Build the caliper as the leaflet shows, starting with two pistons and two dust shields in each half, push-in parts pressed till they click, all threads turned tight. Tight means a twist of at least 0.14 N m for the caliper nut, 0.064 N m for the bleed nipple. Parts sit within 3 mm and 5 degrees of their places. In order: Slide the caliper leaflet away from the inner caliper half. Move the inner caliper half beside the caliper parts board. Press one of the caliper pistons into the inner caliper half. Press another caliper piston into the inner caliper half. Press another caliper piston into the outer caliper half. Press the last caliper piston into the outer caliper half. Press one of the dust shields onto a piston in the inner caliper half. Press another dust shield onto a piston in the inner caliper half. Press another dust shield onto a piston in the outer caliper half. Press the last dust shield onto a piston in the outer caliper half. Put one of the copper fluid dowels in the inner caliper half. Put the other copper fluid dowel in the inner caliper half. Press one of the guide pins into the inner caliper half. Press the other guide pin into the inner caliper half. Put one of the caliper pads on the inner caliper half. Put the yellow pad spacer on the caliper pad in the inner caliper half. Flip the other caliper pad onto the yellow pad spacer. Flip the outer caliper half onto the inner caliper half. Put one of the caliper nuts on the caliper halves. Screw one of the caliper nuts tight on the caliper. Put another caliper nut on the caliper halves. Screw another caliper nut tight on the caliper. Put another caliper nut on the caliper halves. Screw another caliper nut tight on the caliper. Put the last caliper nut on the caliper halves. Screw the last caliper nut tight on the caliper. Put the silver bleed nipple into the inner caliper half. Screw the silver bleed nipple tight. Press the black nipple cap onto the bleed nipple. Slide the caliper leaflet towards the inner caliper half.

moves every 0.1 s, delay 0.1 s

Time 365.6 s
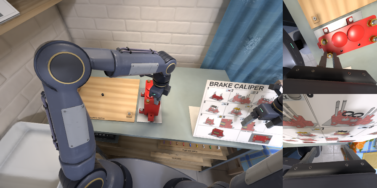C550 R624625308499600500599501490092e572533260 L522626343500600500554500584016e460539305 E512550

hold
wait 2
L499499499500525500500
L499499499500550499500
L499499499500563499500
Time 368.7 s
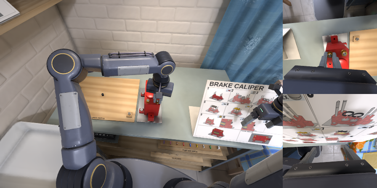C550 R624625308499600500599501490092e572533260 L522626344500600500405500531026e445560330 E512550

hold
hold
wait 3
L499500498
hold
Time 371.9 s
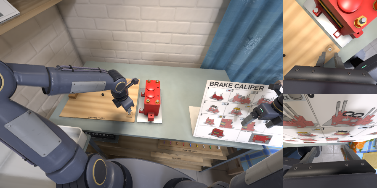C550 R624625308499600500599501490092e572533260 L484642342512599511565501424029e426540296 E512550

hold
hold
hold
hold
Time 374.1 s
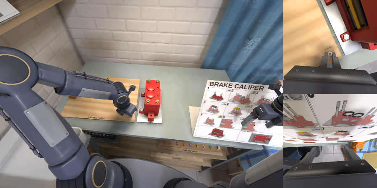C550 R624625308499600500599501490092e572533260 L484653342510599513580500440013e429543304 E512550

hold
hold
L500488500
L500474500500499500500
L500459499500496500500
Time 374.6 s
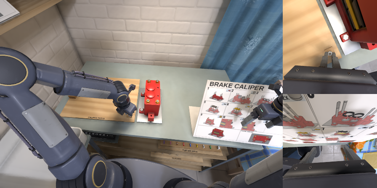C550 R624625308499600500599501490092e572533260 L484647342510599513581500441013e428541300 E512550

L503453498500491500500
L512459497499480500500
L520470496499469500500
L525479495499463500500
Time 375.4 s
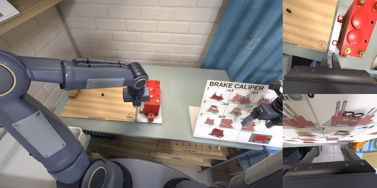C550 R624625308499600500599501490092e572533261 L499626338497599515599500517013e437537297 E512550

L526486494500463500500
L527486493500463500500
L525488493500463500500
L523497493500462500500
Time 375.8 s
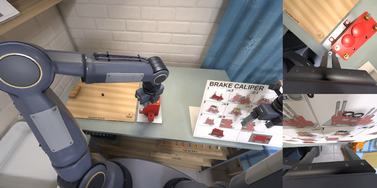C550 R624625308499600500599501490092e572533260 L510620336489599511577501564013e447538302 E512550

L519511494501465500500
L512530496501475500500
L505544498501486500500
L500542499501494500500e513511517
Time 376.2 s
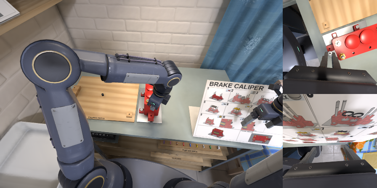C550 R624625308499600500599501490092e572533260 L516634334485599507547501588013e457540307 E512550

L499531499
L499516499
hold
L499500499
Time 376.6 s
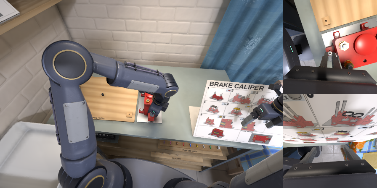C550 R624625308499600500599501490092e572533260 L516640334485599508546500589013e459542311 E512550

hold
hold
L499502499
L499505499
L499507499
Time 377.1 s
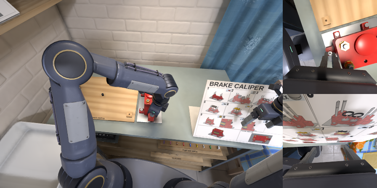C550 R624625308499600500599501490092e572533260 L516641334485599508546500589013e460543311 E512550

L499507499
L499506499
L499505499
L499503500
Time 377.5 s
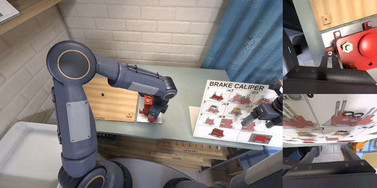C550 R624625308499600500599501490092e572533260 L516643334485599508546500589013e461543312 E512550

hold
hold
L498503499500525500500
L498503498499550500500
L497503498499562500500e479502503
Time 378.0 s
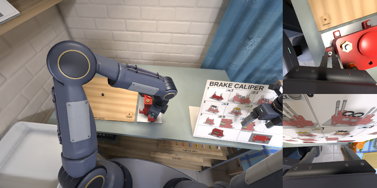C550 R624625308499600500599501490092e572533261 L515643334488599512572500569013e458543312 E512550

L496503498499564500500
L496503499499563500500
L496503500500563500500e473506506
L496503500500564500500e471509509
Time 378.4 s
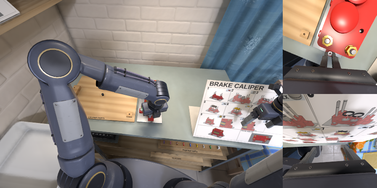C550 R624625308499600500599501490092e572533261 L514643333502599517599500487013e448544313 E512550

L496503501500564500500
L497503502500564501500
L497503502500560501510
L498503501500539500508
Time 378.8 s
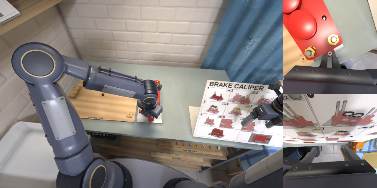C550 R624625308499600500599501490092e572533261 L514643334513599510562500421013e437549317 E512550

L499503501500516500500
L499503500
hold
hold
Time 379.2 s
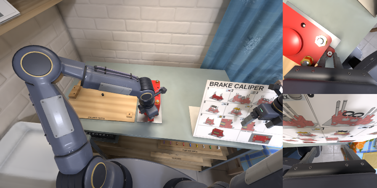C550 R624625308499600500599501490092e572533261 L513644334515599507541500409020e436550318 E512550

L500499500500496500500e500501501
L500499499500477500500e508495496
L501499498500456500500
L502499497501444500500
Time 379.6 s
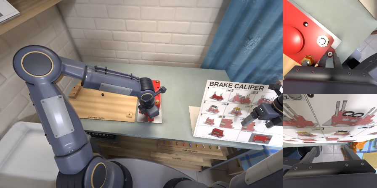C550 R624625308499600500599501490092e572533260 L513644334512599511567500426021e439548316 E512550

L502499497501441500500e526488492
L502499498500440500500
L502500499500442500500
L502500500500441500500
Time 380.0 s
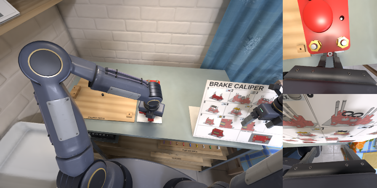C550 R624625308499600500599501490092e572533260 L514644333501599516599500489021e450544313 E512550

L502499500500440500500
L501499500500440500500e521501501
L501499500500444500480
L501500501501464500500
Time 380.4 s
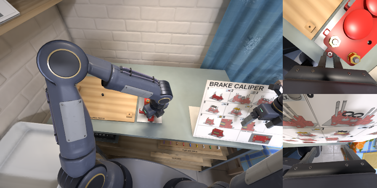C550 R624625308499600500599501490092e572533260 L515644333488599512575501567021e459543313 E512550

L500499500501485500500
hold
hold
L499500500
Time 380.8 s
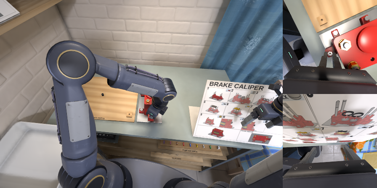C550 R624625308499600500599501490092e572533260 L516644334486599509558501582013e460543312 E512550

L499500500500505499500
L498500499500524499500
L497500498500545500500
L497500499500557500500e479502502
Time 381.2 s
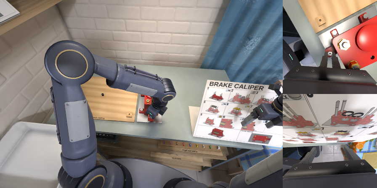C550 R624625308499600500599501490092e572533261 L515644333490599513580500559013e457543312 E512550

L496500499500558500500
L496500500500559500500
L496500500500560500500
L496500501500559500500e473509508
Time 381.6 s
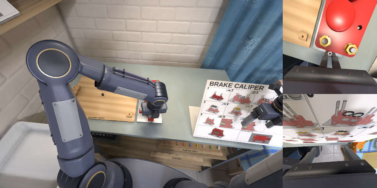C550 R624625308499600500599501490092e572533261 L514644333501599517600500491013e447544313 E512550

L497500501500559500500e472512511
L497500502500558500500
L497500502500555500510
L498500502500536500508
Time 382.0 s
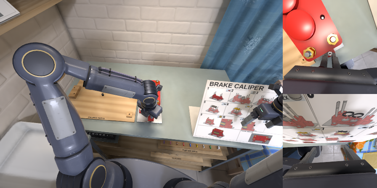C550 R624625308499600500599501490092e572533261 L513644334514599510560500420013e437549317 E512550

L499500501500514501500
hold
L500500500500496500500
L501500499500476500500
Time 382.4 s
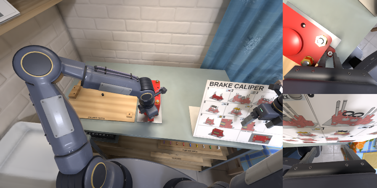C550 R624625308499600500599501490092e572533261 L513644334515599507541500409020e436550318 E512550

L501500498500455500500e518488491
L502499497500443500500
L502499497500441500500
L502499498500441500500e526492494
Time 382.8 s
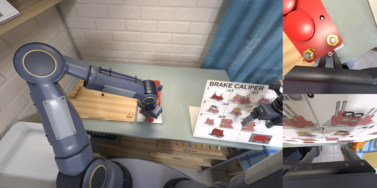C550 R624625308499600500599501490092e572533260 L514644333508599514586500450021e445545314 E512550

L502499499500440500500
L502499500500441500500
L502499500501441500500
L502499500501441500500e522500501
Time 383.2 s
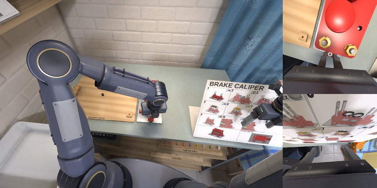C550 R624625308499600500599501490092e572533260 L515644333494599515595501531021e455543312 E512550

L501500500500444500480
L500500500500465500500
hold
hold
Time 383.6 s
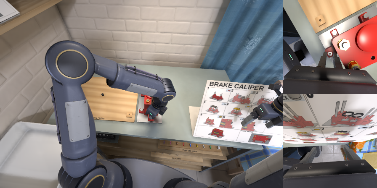C550 R624625308499600500599501490092e572533260 L516644334486599509558501581018e460543312 E512550

hold
hold
L499500500500504500500
L498500499500523500500
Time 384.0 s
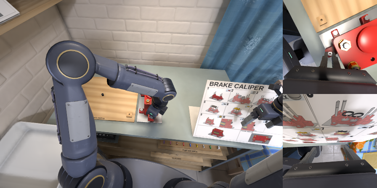C550 R624625308499600500599501490092e572533260 L516644334486599509560501580013e460543312 E512550

L497500498500544499500
L497500498500557499500e478501502
L496500499500559500500
L496500500500559500500
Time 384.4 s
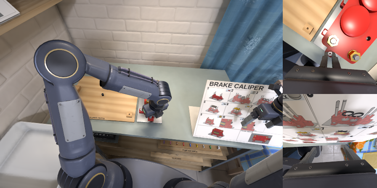C550 R624625308499600500599501490092e572533261 L515644333496599516598500521013e452543313 E512550

L496499500500558500500
L496499501500557500500e473509507
L497499501500559500500
L497499502500558500500
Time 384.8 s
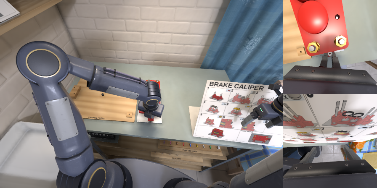C550 R624625308499600500599501490092e572533261 L514644333510599513581500442013e441546315 E512550

L497499502500555500500
L498499501500535500500
hold
L499499500
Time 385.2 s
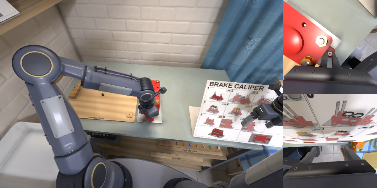C550 R624625308499600500599501490092e572533260 L513644334515599507541500409013e436550318 E512550

L499499500500500500500
hold
hold
L499499500500499500510
L499499500500499500508
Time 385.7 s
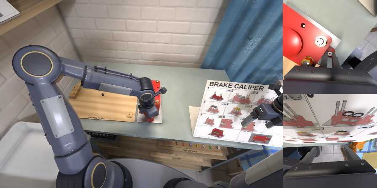C550 R624625308499600500599501490092e572533260 L513644334515599507541500409013e436550318 E512550

hold
hold
L499499501500496500500
L500500499500477500500e508495496
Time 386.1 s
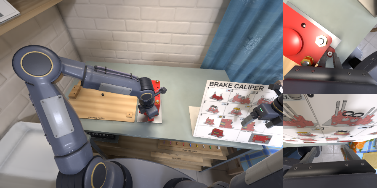C550 R624625308499600500599501490092e572533261 L513644334515599507543500410020e436550318 E512550

L501500498500455500500
L502499497501443500500
L502498497501441500500e527488491
L502499498500441500500
